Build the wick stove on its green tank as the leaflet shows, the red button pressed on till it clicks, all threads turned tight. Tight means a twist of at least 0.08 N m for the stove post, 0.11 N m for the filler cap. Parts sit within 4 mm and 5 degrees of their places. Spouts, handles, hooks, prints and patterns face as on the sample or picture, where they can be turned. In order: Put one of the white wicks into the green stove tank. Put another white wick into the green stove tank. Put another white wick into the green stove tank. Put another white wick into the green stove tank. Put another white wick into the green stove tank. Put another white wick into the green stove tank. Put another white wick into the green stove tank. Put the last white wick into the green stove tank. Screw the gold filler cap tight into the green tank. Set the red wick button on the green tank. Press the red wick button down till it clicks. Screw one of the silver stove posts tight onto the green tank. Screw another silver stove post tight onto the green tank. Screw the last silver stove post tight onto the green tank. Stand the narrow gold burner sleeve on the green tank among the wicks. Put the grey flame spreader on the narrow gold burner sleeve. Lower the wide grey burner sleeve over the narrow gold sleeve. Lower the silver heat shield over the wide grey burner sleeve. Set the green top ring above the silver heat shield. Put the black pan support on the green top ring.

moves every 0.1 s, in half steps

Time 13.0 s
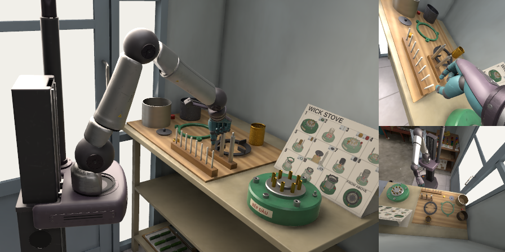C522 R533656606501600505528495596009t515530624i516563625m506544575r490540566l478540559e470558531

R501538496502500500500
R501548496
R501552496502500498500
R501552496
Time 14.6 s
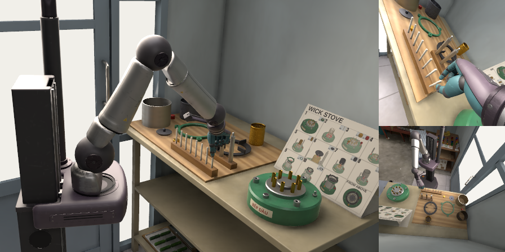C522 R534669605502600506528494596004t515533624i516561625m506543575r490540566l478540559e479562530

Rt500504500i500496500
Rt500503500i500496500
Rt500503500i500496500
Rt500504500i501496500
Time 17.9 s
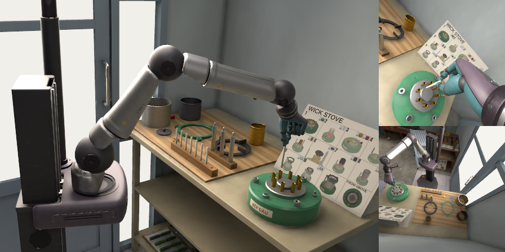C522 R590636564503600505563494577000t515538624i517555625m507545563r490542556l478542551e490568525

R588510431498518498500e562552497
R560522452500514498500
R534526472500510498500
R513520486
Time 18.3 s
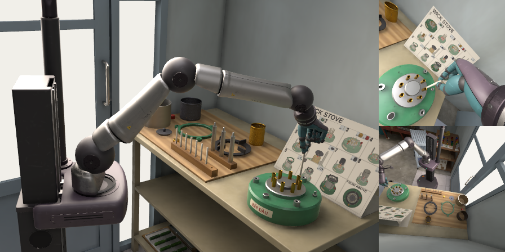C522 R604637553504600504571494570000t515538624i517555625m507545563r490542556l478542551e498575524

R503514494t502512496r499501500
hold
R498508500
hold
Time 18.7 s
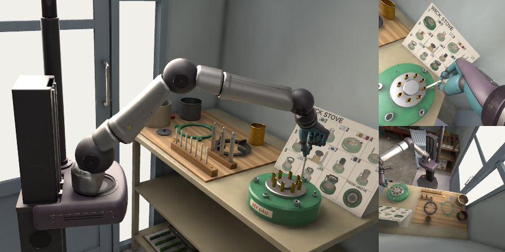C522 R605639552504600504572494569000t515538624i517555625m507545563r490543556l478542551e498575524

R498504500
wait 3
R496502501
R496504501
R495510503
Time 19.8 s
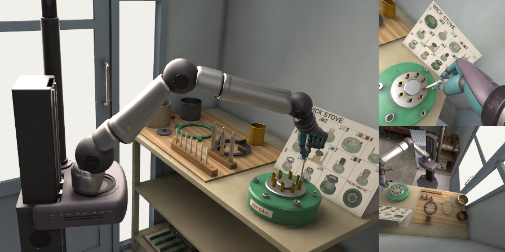C522 R604642553504600504572494569000t515538624i517555625m507545563r490543556l478542551e498576524

hold
hold
hold
hold
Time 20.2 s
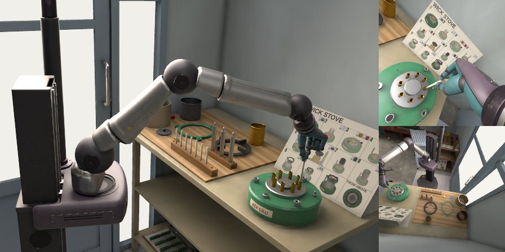C522 R605643553504600504572494569000t515538624i517555625m507545563r490543556l478542551e499576524

R496516499
R496530499
R494550499
R496564499
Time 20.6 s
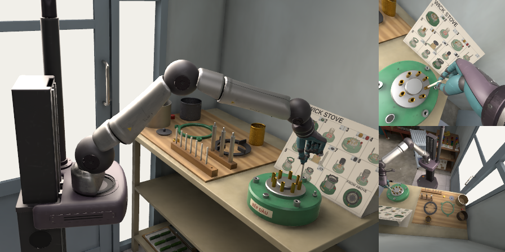C522 R604646553504600504572494569000t515538624i517555625m507545563r490543556l478542551e499576524

R496576499t503511496
R496580499
R496574499
R498566498
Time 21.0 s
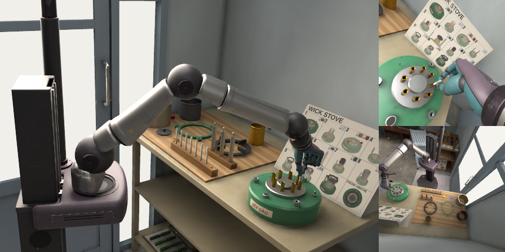C522 R604657553504600504572494569000t516539624i517555625m507545563r490543556l478542551e501579523

R498552498
R498540500
hold
hold
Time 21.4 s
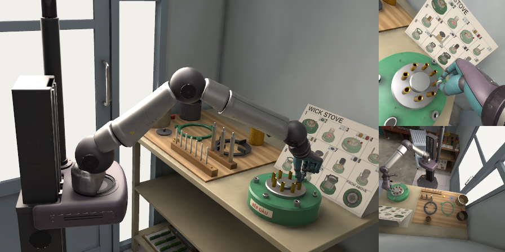C522 R604664553504600504572494569000t516538624i517555625m507545563r490543556l478542551e503581522

R496508499
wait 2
Rt501508497i501492497
R496506499t500503499i500497499
Rt500499500i500501500
R498502500t500497500i500503500
R498486500t501495500i500505500
R496470501t500492500i499508500m500498503r500498504l500499504
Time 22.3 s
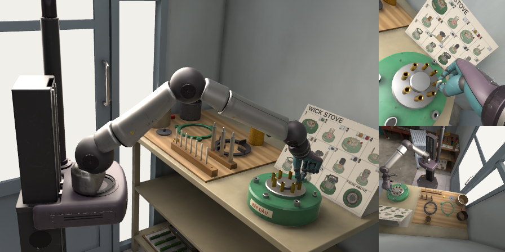C522 R604664553504600504572494569001t516536624i516558625m507545563r490543556l478542551e503581522

R488452508500496500500i499508500m500498505r500499504l500499503
R474446519500492500500i499504500m500499507r500498507l501498506
R447456541500486500500l500500503
R419466562500480500500m500500503r500500504l500500503
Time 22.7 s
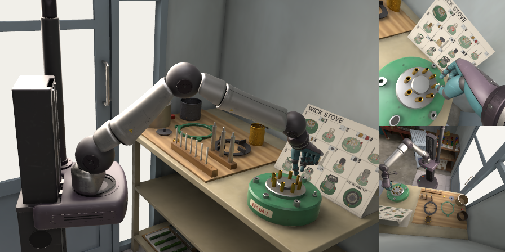C522 R601656555504600504569494572009t516529624i515565625m507543570r490540563l478540556e499577523

R398482578500476500500i500499500m500500502r500500502l500500502
R385492588500474500500t499500501m500500502r500500502
R380500593500474500500m500500502e441454519
R380504595500474500500m500500502r500500502l501500501
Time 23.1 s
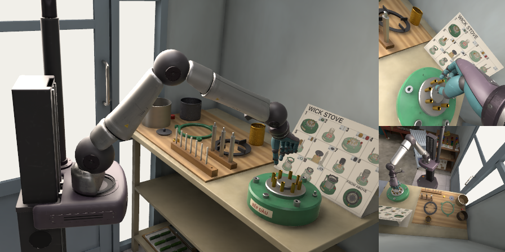C522 R585654568504600505559494580010t515529624i515564625m507543572r490540565l478540558e490569524

R378506593500474500500m500500502
R378508593500474500500
R378508593500474500500m499501501l500499501
R378506593502474502500
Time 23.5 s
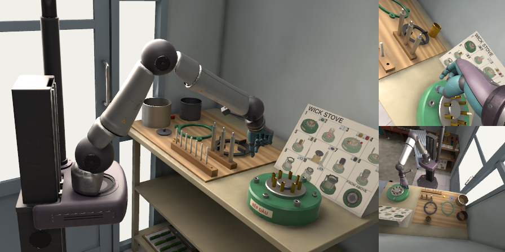C522 R566655584503600505547494588009t515529625i515564625m507543574r490541566l479539559e482563527

R380506593502472502500
R381508591500472502500
R378510593500472500500l501500500
R381514591500474500500
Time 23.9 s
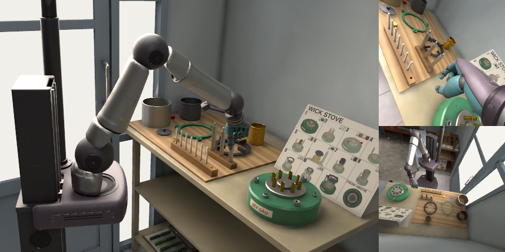C522 R549656597502600505536494593010t515529625i516564625m506544574r490540566l478539560e476560529

R388524585500476500500
R402534575500478500500
R431548552500482500500
R458556531502488500500
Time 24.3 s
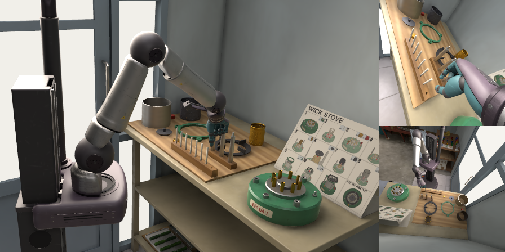C522 R531660611502600505522495597010t515529625i516564625m506544574r490540566l479539560e475560532

R479554512
R491544502
R496528499
hold
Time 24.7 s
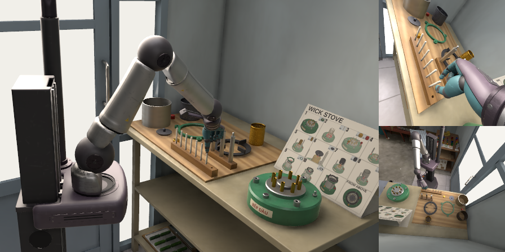C522 R529668613501600506519494598010t515529625i516564625m506544574r490540567l479539560e480563532

hold
hold
hold
Rt500506500i500496500
hold
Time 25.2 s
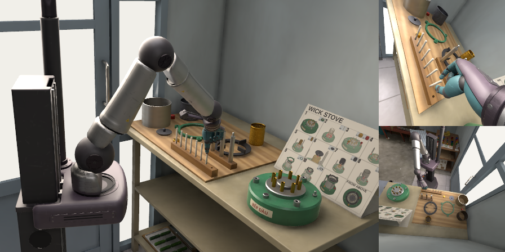C522 R529669613501600506519494598008t515530625i516564625m506544574r490540567l479539560e480563532

R498500498t500506500i500496500
Rt500506500i500496500
Rt500505500i500496500
Rt500505499i500495500
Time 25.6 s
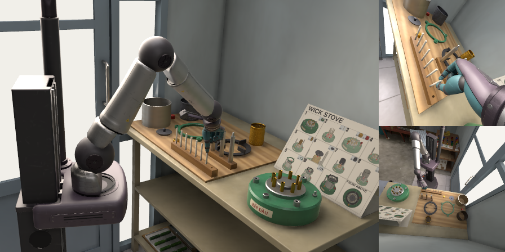C522 R529669613501600506519494598000t515538625i516558625m506544574r490540567l479539560e480563532

Rt500504500i501495500
Rt500502499i500498499r500500499l500500499
Rm500500499r500500498
Rm500500498
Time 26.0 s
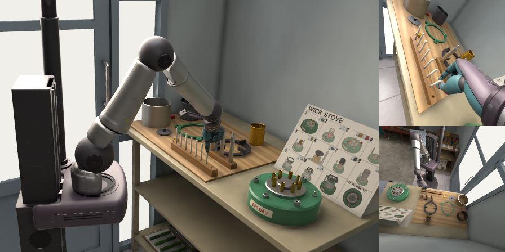C522 R529668613501600506519494598000t515538625i516557626m506544574r490540566l479539559e480563532

Rl500500499
Ri500499500r500500499
hold
hold
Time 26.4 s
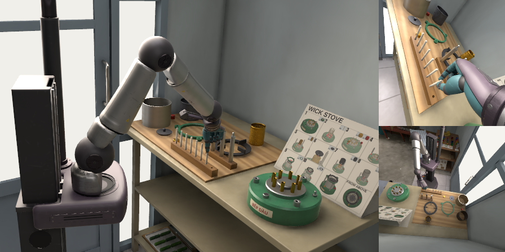C522 R529669613501600506519494598000t515538624i516558626m506544572r490540564l478539558e480563532

R498484498t501506498i501495498r500500499
R498466498t501510497i501490497m500500497r500500497l501501498e470484507
R501446496t501513495i502488495
R503432493500502500500r500500497l501501497
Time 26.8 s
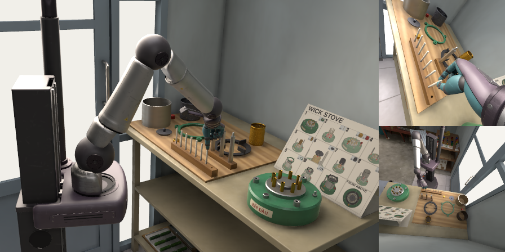C522 R529664613501600506519494598000t515539624i516556625m506544570r490540562l479540557e477561533

R521430477500508500500t502513496m500500497r500500497
R541432457500514500500i502489496l500500498
R566440433500518500500t502512496m500500497r500501497l500500498
R583448416500522500500
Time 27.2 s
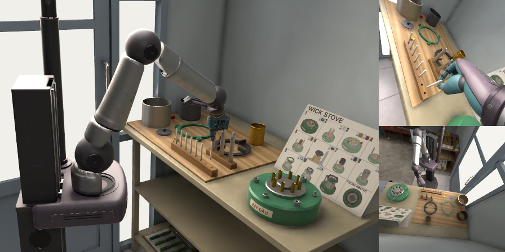C522 R534654608501600506525494597000t515540624i516557625m506544567r490540559l479540554e471558531

R595456406500524500500i502488496m500500497r500501498l500501498
R600464401500526500500
R601466399500526500500m501500497r500501498l500501498
R601468397500526500500
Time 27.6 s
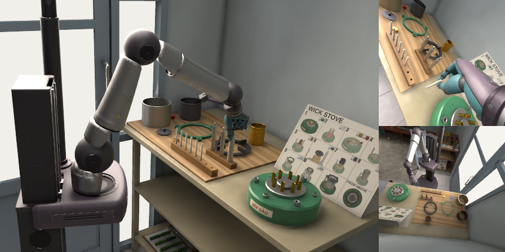C522 R549647594502600506538494592000t515540624i516557625m506544565r490541557l478541552e471558528

R601468397500526500500
R603470397500526500500
R603470397498526500500
R603470397498524500500
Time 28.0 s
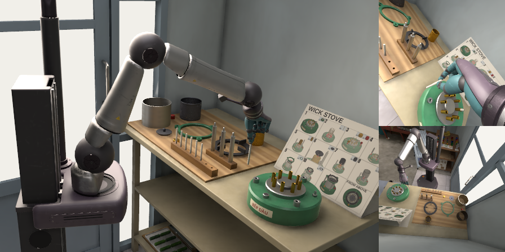C522 R564642580502600506549494587000t515540624i516557625m507544563r490542556l478541551e475560525

R601470397500524500500
R601472397500524500500
R601474399500526498500
R600480401500526498500
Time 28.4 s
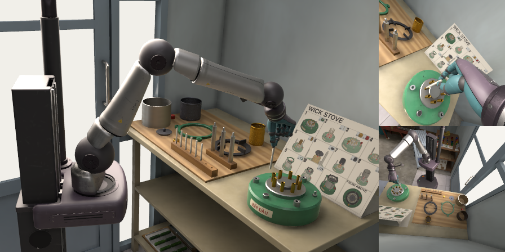C522 R582637562503600505561494579000t515540624i516557625m507544563r490542556l478541551e483564523

R591492409500524498500
R576504421500520500500
R553516445500514500500
R531520467498510500500
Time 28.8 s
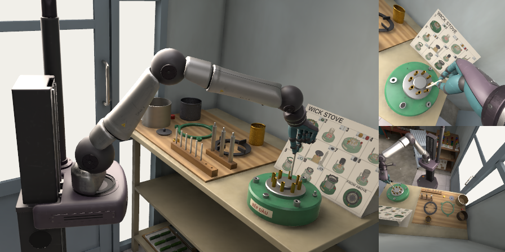C522 R596637549504600505570494571000t515540624i516557625m507544563r490542556l478541551e491569521

R513518486
R503512496
hold
R498506500500500498500
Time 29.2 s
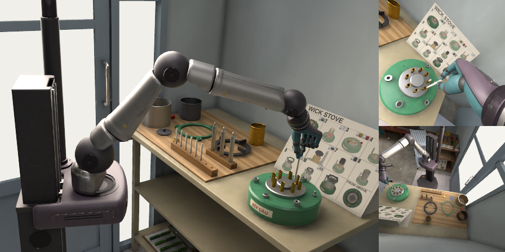C522 R598639547504600504572495569000t515540624i516557625m507544563r490542556l478541551e492570520

hold
hold
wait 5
R496502501
Rt503511496m499501499r499501500l500501500
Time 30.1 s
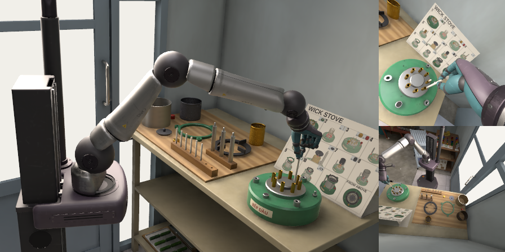C522 R598639547504600504572494569000t515540624i516557625m507544563r490542556l478541551e492570520

hold
hold
R498500500
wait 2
R498508498e503502507
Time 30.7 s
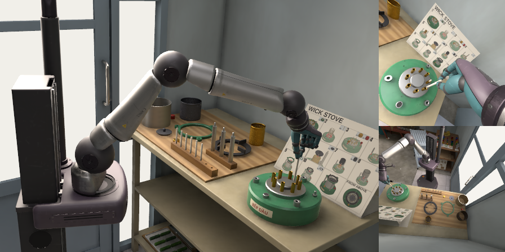C522 R597639547505600504572494569000t516540624i516556625m506545563r489543556l478542551e492570520

R498516498
R498526498
R498528498
R498522498
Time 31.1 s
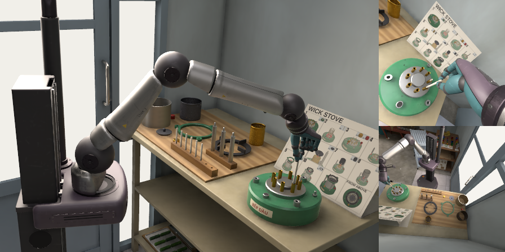C522 R597642547504600504572494570000t516540624i516556625m506545563r489543556l478542551e492570521

hold
hold
hold
hold
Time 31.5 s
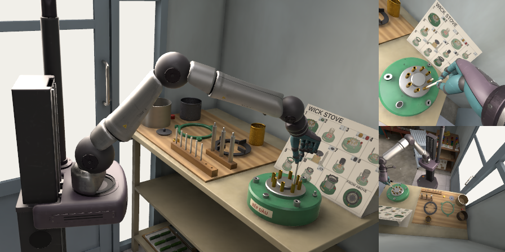C522 R598643547505600504572494569000t516540624i516556625m506545563r489543556l478542551e493571521

R496516497
R496530497
R496550497
R496564497
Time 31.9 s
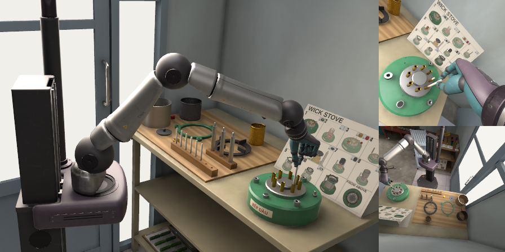C522 R597648547505600504572494569000t516540624i516556625m506545563r489543556l478542551e493571520

R496574497
R496580499
R496576499
R498566500
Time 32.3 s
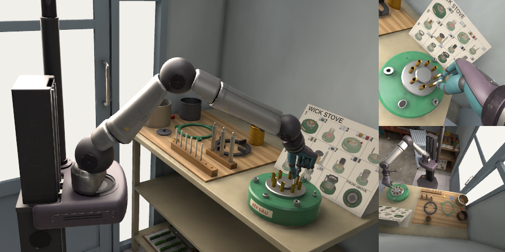C522 R597658547505600504572494569000t516540624i516556625m506545563r489543556l478542551e496574519

R498552500
R498540500
R498526500
hold
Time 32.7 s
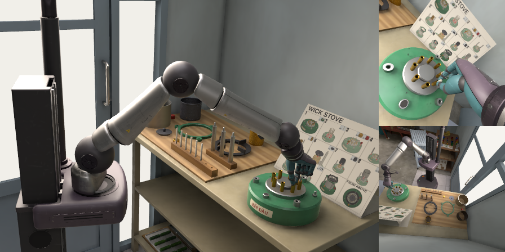C522 R597664547505600504572494569000t516540624i516556625m506545563r489543556l478542551e498576518

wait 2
Rt501506498i501494498
R498506500t500501500i500499500
Rt500498500i500502500
R498502500t500496500i499504500
R498488500t500491500i499507500m500500502r500499502l500499501
R496470499t500490500i499508500m500497504r500499504l501498505
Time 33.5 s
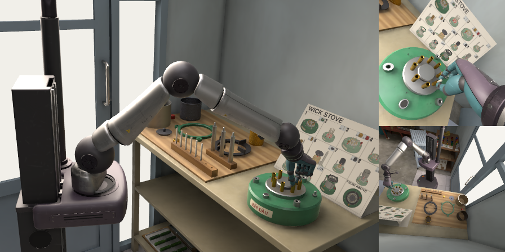C522 R597664547504600504572494569002t516536624i516560625m506545563r489543556l478542551e498576518

R488454508500496500500i499504500m500499505l501499503
R476448518500492500500t499497500m500499507r500499506l501498505
R455456542500486500500t499500500i500499500m500500506l500500503
R432466566500482500500m500501504r500499504
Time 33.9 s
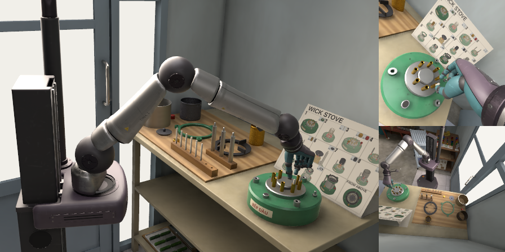C522 R595657549504600504569494572010t515529624i515565625m506543570r490541563l478540557e495572519

R412480587500478500500t500501500i500499500m500500502r500499503l500500502
R400490597500474500500m500500502r500500502
R395498602500472500500m500500502e451466523
R393504604502472500500m500500502e455470524
